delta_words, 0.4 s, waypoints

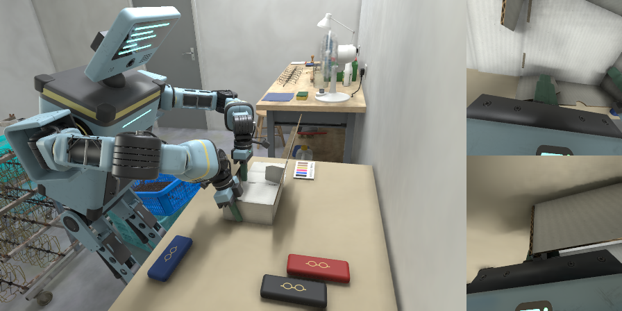R -29 611 768, 31 94 -11, 30 1 95, 9. L -5 581 959, -4 99 -15, -29 -15 -95, 0. Base. Camera 1452, -4 45 89, 100 8 0

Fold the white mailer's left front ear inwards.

R right 1 down 14 tipaway 0 close 9 L left 7 down 1 near 1 tipaway 0 B500500500
